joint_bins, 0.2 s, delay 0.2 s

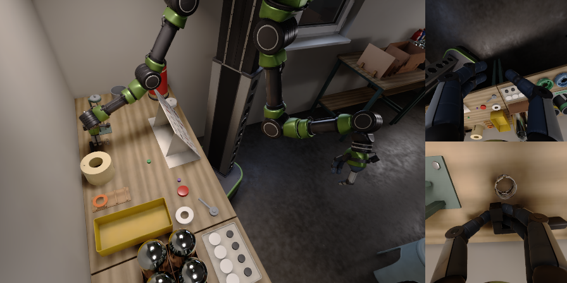R joints 19 23 47 -41 -78 -68, 526 -447 20, 6 -4 -100, 46 89 0, 14, tips 0 -15 145, 12 17 146, -12 14 146. L joints 87 14 119 31 -104 144, 164 666 354, 0 0 -100, 82 57 0, 32, tips 0 25 145, 12 -24 146, -12 -24 146. Torso joints 703. Base. Camera 888 500 1041, -58 -33 -74, -59 80 11

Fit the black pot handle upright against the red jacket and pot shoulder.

128 128 128 128 128 128 0 128 128 128 128 128 128 128 128 128 128 128 128 128 128 128 65 128 128 128 128 128 128 128 128 128 128 128 128 128
